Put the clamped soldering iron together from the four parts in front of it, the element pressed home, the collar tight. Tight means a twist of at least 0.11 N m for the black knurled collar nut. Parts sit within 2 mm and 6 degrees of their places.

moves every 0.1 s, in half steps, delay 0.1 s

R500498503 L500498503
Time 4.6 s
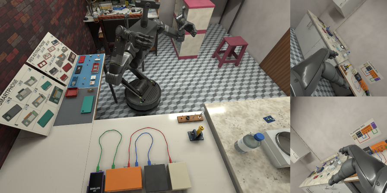C553 R507602429598513483487474404096t515488623i521606624m504606625r487607622l472604602e442665419 L582631511462507408408498538096t515512623i521394624m504394625r487393622l472396602e595693605

B501500497
B503499491
B505498481
B508498471
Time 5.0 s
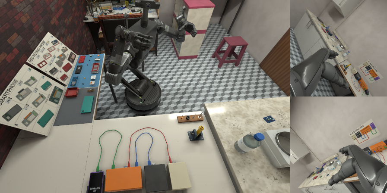C553 R504602428597513481484474405096t515488623i521606624m504606625r487607622l472604602e439665419 L582631508459507409409498541096t515512623i521394624m504394625r487393622l472396602e598692601

B511497461
L503500500 B514496453
B515495446
B517494439
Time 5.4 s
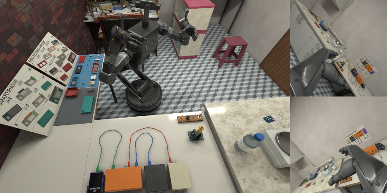C553 R494602423594513470474474407096t515488623i521606624m504606625r487607622l472604602e430665421 L580631494449507414414498550096t515512623i521394624m504394625r487393622l472396602e605692588

B519493432
B521493426
B522493423
B523492420
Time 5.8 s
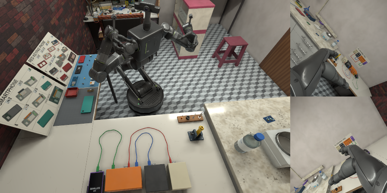C553 R471602417585513449453474416096t515488623i521606624m504606625r487607622l472604602e406665431 L570631465431507428428498569096t515512623i521394624m504394625r487393622l472396602e617693549

B524492417
B523492418
B523492417
B523492418
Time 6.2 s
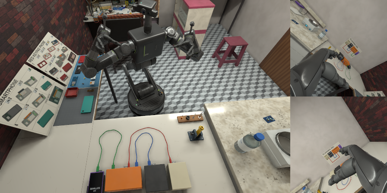C553 R445602416570513430434474430096t515488623i521606624m504606625r487607622l472604602e386665445 L554631439415507447447498585096t515512623i521394624m504394625r487393622l472396602e619693508

B522492421
B521493426
B520493430
B518494435
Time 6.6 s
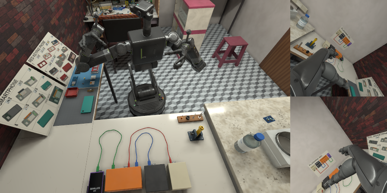C553 R423602421552513416420474446096t515488623i521606624m504606625r487607622l472604602e371665463 L533631419406507467467498594096t515512623i521394624m504394625r487393622l472396602e613692472

B516495443
B514496451
B512496459
B509497467
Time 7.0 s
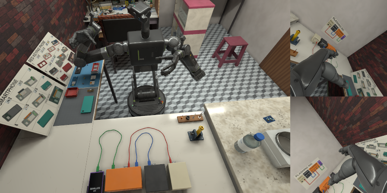C553 R408602427539513409413474459096t515488623i521606624m504606625r487607622l472604602e364665476 L517631408402507482482498598096t515512623i521394624m504394625r487393622l472396602e604692449

B506498477
B504499487
hold
hold
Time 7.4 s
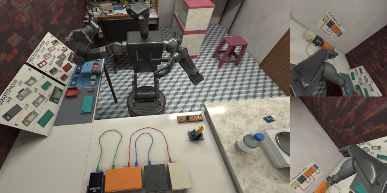C553 R404602430535513407411474463096t515488623i521606624m504606625r487607622l472604602e362665480 L512631406401507487486498599096t515512623i521394624m504394625r487393622l472396602e600693442

hold
hold
hold
hold
R503490503 L503490503
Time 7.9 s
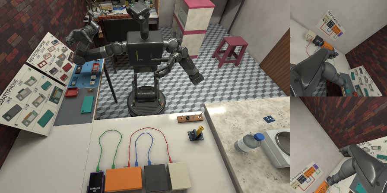C553 R404602430535513407411474463096t515488623i521606624m504606625r487607622l472604602e362665480 L512631406401507486486498599096t515512623i521394624m504394625r487393622l472396602e600692442

R503476506e501482499 L502476504e494482506
R502460507497500500500e504468498 L503460506497500500500e492468514
R502448507e503456503 L503446506e490456516
R504446504e499448510 L503446503e492454509
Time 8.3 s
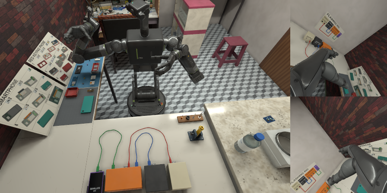C553 R404595431535512407411473463096t515488623i521606624m504606625r487607622l472604602e362659481 L512623407401507486486499599096t515512623i521394624m504394625r487393622l472396602e599686444

R503446503e500446511 L503446500e492452509
R503452500e502454507 L501454499e495456514
R503458497e504462501 L501458499e496460516
R503456497e501458501 L501458499e495460514
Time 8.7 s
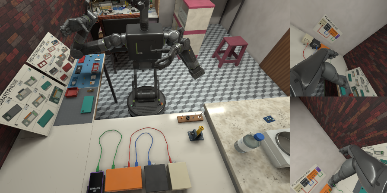C553 R404586431535512407411473463096t515488623i521606624m504606625r487607622l472604602e362651483 L512614407401507486486499599096t515512623i521394624m504394625r487393622l472396602e598679445

R503456497e503460500 L504458498e495460514
R503454497e503458500 L504456498e495458511
R503460497501500501500e503462497 L503462497e495462511
R503460497e503462497 L503462497501500501500e493462510
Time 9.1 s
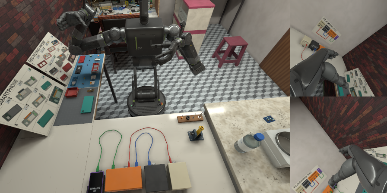C553 R404577430535512407411473463096t515488623i521606624m504606625r487607622l472604602e363641483 L512605407401507486486499599096t515512623i521394624m504394625r487393622l472396602e597669448

R503466497e507472490 L503468497e493468513
R503478497e511484483 L503478497e493478516
R503492497e508498486 Le496492510
Re504500496 L501502499
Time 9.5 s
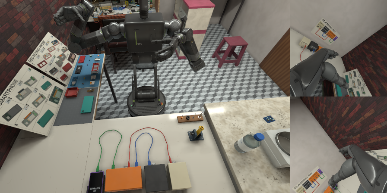C553 R404572430535512407411473463096t515488623i521606624m504606625r487607622l472604602e364637480 L512601406401507486486498599096t515512623i521394624m504394625r487393622l472396602e596665451

hold
hold
hold
hold
Li498500500m500512501r500507501l500501500
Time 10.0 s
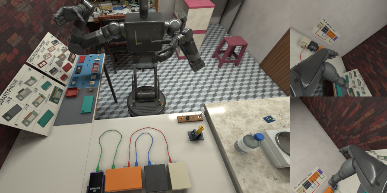C553 R404572430535512407411473463096t515488623i521606624m504606625r487607622l472604602e364637480 L512601406401507486486498599096t515512623i521394624m504394625r487393622l472396602e595665451

Li496500500m500543488r500533498l502518507
Li495500500m501558464r502561474l505549500
Lm502543455r502554453l507562474
Li498500500m502519466r504529452l505543454
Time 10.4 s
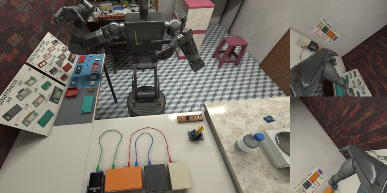C553 R404572430535512407411473463096t515488623i521606624m504606625r487607622l472604602e364637480 L512601406401507486486498599076t515512623i517395624m505447601r487445608l474433608e595665451

Lm501504486l503514462
Lm500502493r500501492l501500481
Lm500500495r500500495l501499493
L507502498501498499500t500495501i500505501
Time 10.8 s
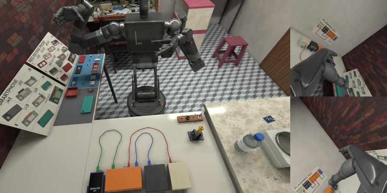C553 R404572430535512407411473463096t515488623i521606624m504606625r487607622l472604602e364637480 L512601406401507486486498599072t515512623i515395624m506456575r490460569l479461561e595665451

L516508498503494497500t500490501i500510501m500500499
L527516495504488496500t500488501i500512501
L538526492506484494500t500487500i500513500
L552536489507478493500t500488500i500513500
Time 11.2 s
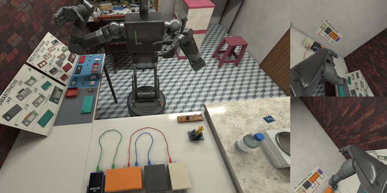C553 R404572430535512407411473463096t515488623i521606624m504606625r487607622l472604602e364637480 L515603405402509481481497598055t515501624i515406625m506456574r490460566l479461560e597665452

L563544486508472491500t500487500i500513500
L570550484510468490500t500486500i500513500
L575554483513466490500t500488500i500512500
L576558481514466488500t500490500i500512500
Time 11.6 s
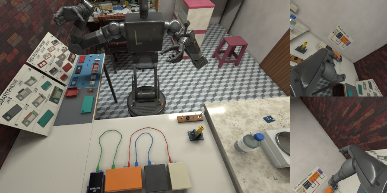C553 R404572430535512407411473463096t515488623i521606624m504606625r487607622l472604602e364638480 L530615401410518460458492591027t515483624i516425625m506456574r490460566l479461560e606668463

L575560480512464487500t500492500i500511500
L572560480512464487500t500491500i500507500
L570560479512464487500t500491500i500505500
L570562479512464487500t500499499
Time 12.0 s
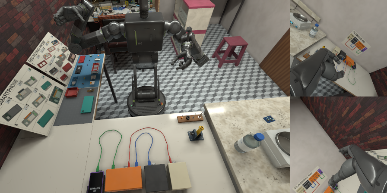C553 R404572430535512407411473463096t515488623i521606624m504606625r487607622l472604602e364638480 L544626397422529444439489578013t515474625i516435625m506456574r490460566l479461560e610669470

L569564477511464488500t500498499i500506499m500500497r500500497l500500498
L566564477511464488500t500498500i500501500m501500500r500500499l500501500
L565566476512464487500t500496500i500503499m500500499l500500499
L562566476512466487500t500496499i500502499m500500498r500499498l500500499e502508516
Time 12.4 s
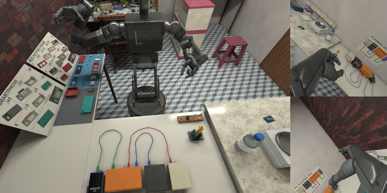C553 R404572430535512407411473463096t515488623i521606624m504606625r487607622l472604602e364637480 L560641392444541428419490557007t515469624i516439625m507457573r490460565l479461559e612672478

L560570475514466488500t500501500i500499500m500500501r500500501l500500501e499510513
L557572475511464488500t500498500i500502500m500500501r500499500l500500501e492514506
L553576473511462488500t500498500m500500499r500500499l500499499e483518500
R501500499501500499500 L546576472511464488500m500500497r500500497l501500497
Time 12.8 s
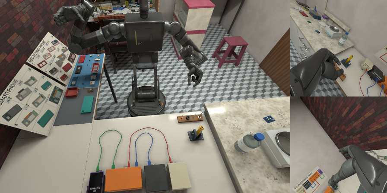C553 R404572430535512407411473463096t515488623i521606624m504606625r487607622l472604602e364637480 L573657387467551421406493534003t515467624i516441625m506456573r490459565l478461559e611674480

L538574472511468488500t499501501i499497501m500500501r500500501l501500501
L529570475511470488500l500500502
L521560478508474491500t500502501r500500502l500500502
L511544483506482494500r500500501l500500501
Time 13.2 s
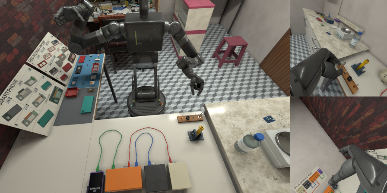C553 R404572430535513407411474463096t515488623i521606624m504606625r487607622l472604602e364637480 L579670382486558420401498516005t515468625i515439626m506457573r490460565l479461559e606678478

L505532489504488496500e484508488
L501520493503492497500e491502489
L501512496501494499500
hold
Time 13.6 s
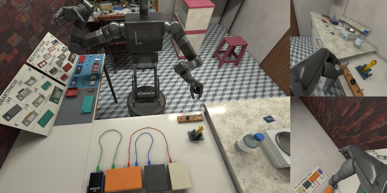C553 R404572430535513407411474463096t515488623i521606624m504606625r487607622l472604602e364637480 L580676380495560420400501507006t515469625i515438626m506457574r490460566l479461560e602680476

L501502499
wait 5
L503498500
hold
hold
hold
L501506490
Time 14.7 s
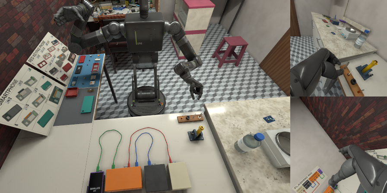C553 R404572430535513407411474463096t515488623i521606624m504606625r487607622l472604602e364637480 L580676380495560420400501507006t515469625i515438626m506457574r490460566l479461560e602680476

L501512479500502500500
L501522465499504501500
L499532455
L497546448497506500500
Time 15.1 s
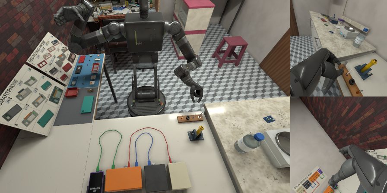C553 R404572430535513407411474463096t515488623i521606624m504606625r487607622l472604602e364637480 L580681373493560420400500509006t515469625i515438626m506457574r490460566l479461560e600681474

L499558446496506502500e486506492
L501562459496506502500
L499556475497506500500
R503498500 L498548482
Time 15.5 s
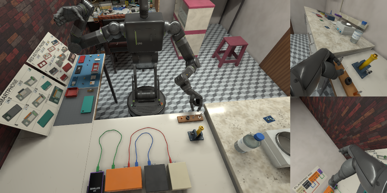C553 R404572430535513407411474463096t515488623i521606624m504606625r487607622l472604602e364637480 L580691365490558419401500512006t515469625i515438626m506457574r490460566l479461560e597682473

L498538479497502500500
L498526476
L498516479
L501508484
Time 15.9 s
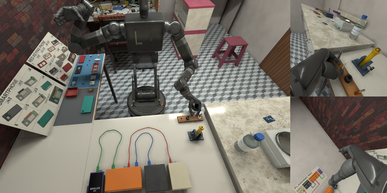C553 R404572430535513407411474463096t515488623i521606624m504606625r487607622l472604602e364637480 L579698360489557419401500514006t515469625i515438626m506457574r490460566l479461560e594684472

L500504492
hold
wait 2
L500502497
L498502496
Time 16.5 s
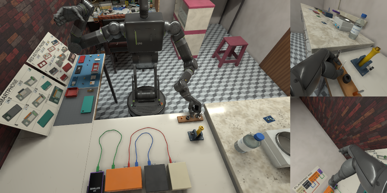C553 R404572430535513407411474463096t515488623i521606624m504606625r487607622l472604602e364637480 L579699359489557419401500514006t515469625i515438626m506457574r490460566l479461560e593684471

L497502497
hold
hold
hold
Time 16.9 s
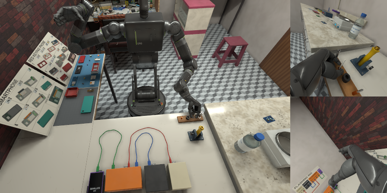C553 R404572430535513407411474463096t515488623i521606624m504606625r487607622l472604602e364637480 L578699359489557419401500514006t515469625i515438626m506457574r490460566l479461560e593685471

Lt500494500i501506500
hold
Lt500494500i501506500
Lt500494500i501506500
Lt500494500i501505500
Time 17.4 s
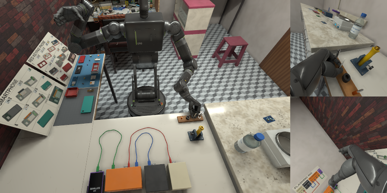C553 R404572430535513407411474463096t515488623i521606624m504606625r487607622l472604602e364637480 L578699359489557419401500514000t515463625i516444626m506457574r490460566l479461560e593685471

Lt500497499i500503499
Lt500495497i500506497m500500498r500500498l500500498
Lm500500497r500500497
L501494499t500492498i501507498m500500497l501500497
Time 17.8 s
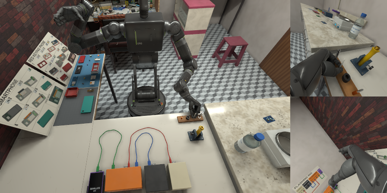C553 R404572430535513407411474463096t515488623i521606624m504606625r487607622l472604602e364637480 L578699359489557419401500514000t515462624i516446625m506456572r490460564l478461558e593685471

L500484500m500500497r500500497e508492494
L501470501m500500497l500499498
L503456500
L503440497t501493498i501508498r500499498l500499499
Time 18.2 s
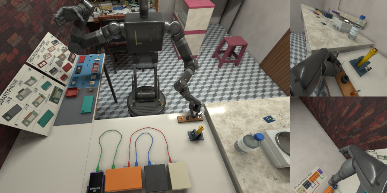C553 R404572430535513407411474463096t515488623i521606624m504606625r487607622l472604602e364637480 L578695359489557419401500514000t514461625i516446626m506456569r490460562l479460556e594683470

L501426493
L500414483e502472463
L498408470e496464449
L496414455e486460442
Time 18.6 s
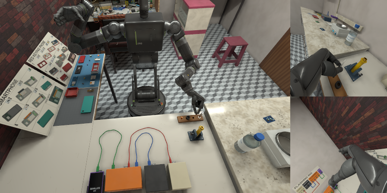C553 R404572430535513407411474463096t515488623i521606624m504606625r487607622l472604602e364637480 L578680356489557418401500514000t514461625i516446626m507456568r490459560l479460555e594680465

L496428441
L497452436
R503498500 L497472442
L498486453
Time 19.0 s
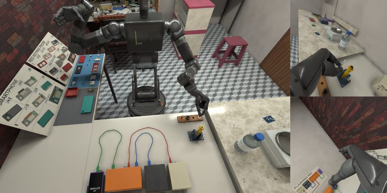C553 R404572429535513407411474463096t515488623i521606624m504606625r487607622l472604602e364637480 L577667343489557419401500514000t514461625i516447626m507456568r490459560l479460555e589671451

L499494466
L501498482
L503498489
hold
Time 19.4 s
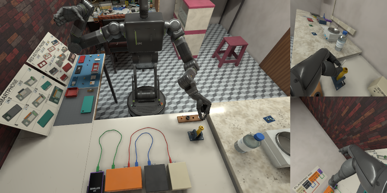C553 R404572429535513407411474463096t515488623i521606624m504606625r487607622l472604602e364637480 L577666338489557419401500514000t514461625i516447626m507456568r490459560l479460555e586669448

Lt502492498i501507498
L501498501
hold
hold
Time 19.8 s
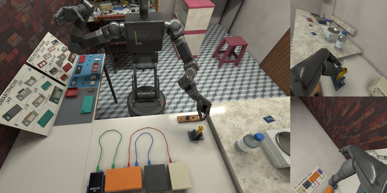C553 R404572429535513407411474463096t515488623i521606624m504606625r487607622l472604602e364637480 L577666337489557419401500514000t515461625i516447626m507456568r490459560l479460555e585669448

hold
hold
L501498501
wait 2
L501498487
L498498470
L495500459
L495504459e481478474
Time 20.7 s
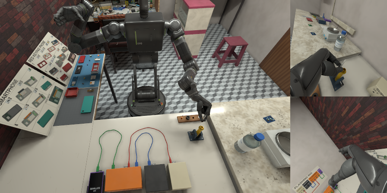C553 R404572430535513407411474463096t515488623i521606624m504606625r487607622l472604602e364637480 L576666334489557419401500514000t515461625i516447626m507456568r490459560l479460555e582666444

L497506472e488484483
L501510487
L503510497
L503510503
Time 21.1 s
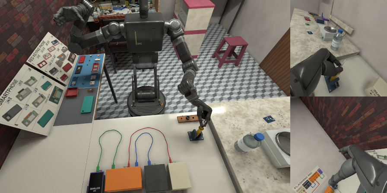C553 R404572429535513407411474463096t515488623i521606624m504606625r487607622l472604602e364637481 L575668328489557419401500514000t515461625i516447626m507456568r490459560l479460555e580665442

L503506503
hold
hold
hold
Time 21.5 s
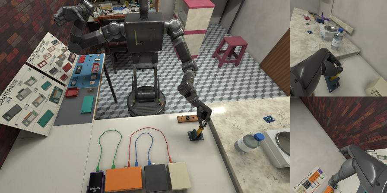C553 R404572429535513407411474463096t515488623i521606624m504606625r487607622l472604602e364637481 L576669328489557419401500514000t515461625i516447626m507456568r490459560l479460555e580665442

L501504501t502491497m500500499l500500499
L503510500
L503514500r500499499
L503512500m500499499
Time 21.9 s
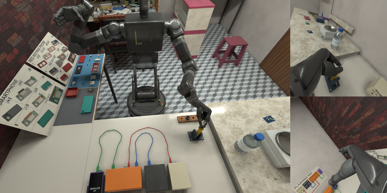C553 R404572429535513407411474463096t515488623i521606624m504606625r487607622l472604602e364637481 L576670328489557418401500514000t516461625i516447626m507456567r490459560l478459554e580666443

L501514499
L501516496
L501518496
L501522496
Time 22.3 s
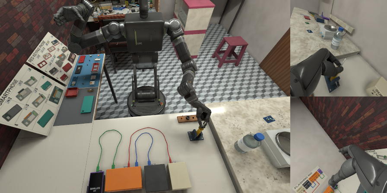C553 R404572430535513407411474463096t515488623i521606624m504606625r487607622l472604602e364637481 L575671328489556418401501514000t517461625i516447626m507456567r490458559l478460554e580666443

L503524494
L501526493504500501500t497492497i501508497l500500499
L503526494
L503524494
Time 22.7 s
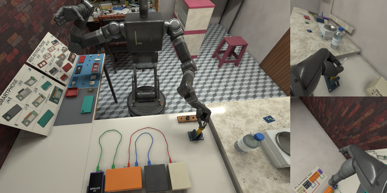C553 R404572431535512407411474463096t515488623i521606624m504606625r487607622l472604602e364637481 L575672328489556418401501514000t518461625i516447626m507455566r490458559l478460554e580666443

L503518497
L503508500
L503502503
L503494503
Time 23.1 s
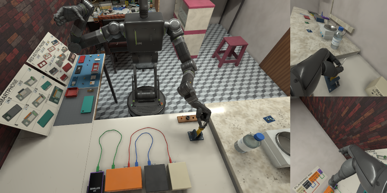C553 R404572430535513407411474463096t515488623i521606624m504606625r487607622l472604602e364637481 L575671328489557418401500514000t517461625i516447626m507455566r490458559l478460553e580666443

L503490503
L502488504t499492498
L503488506t500493498i501507498l501500501
Lt501493498m500501501
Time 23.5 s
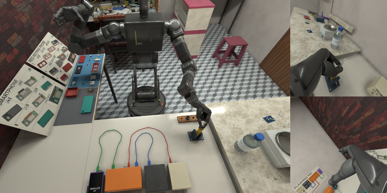C553 R404572429535513407411474463096t515488623i521606624m504606625r487607622l472604602e364637481 L575671328489558419401500514000t515461625i516446626m507455566r490458559l478460553e580666442

Lt502492498i501508498
L503492503i501509497
Lm500500499
Lt503491497
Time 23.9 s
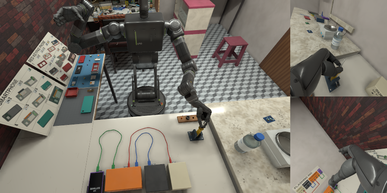C553 R404572429535513407411474463096t515488623i521606624m504606625r487607622l472604602e364637481 L576670328489558419401500514000t515462625i516447626m507456567r490458559l479460554e580665442

Lt502495499i501504499
L502496504500504500500t500499500i500499500m500500501
L504496504500506500500t500501500i500499500
L504500504500506500500t500502500i500498500
L503500508t500502499i499497500
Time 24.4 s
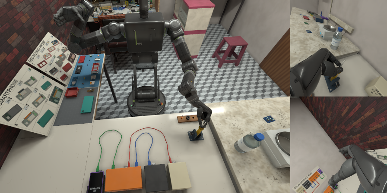C553 R404572429535513407411474463096t515488623i521606624m504606625r487607622l472604602e364637481 L576670328487558419401500516000t515464626i516447626m507456567r490458559l479460554e581665443

L503500517500500500500t500502499i499495500
L502500530500494500500t500506499i498486500m500500503r500500502l500500502
L501502545500488500500t500506500i498484498m500500504r500501504l500502503e513518518
L491500558500484500500t500504500i499491498m500500505r500501504e509520520
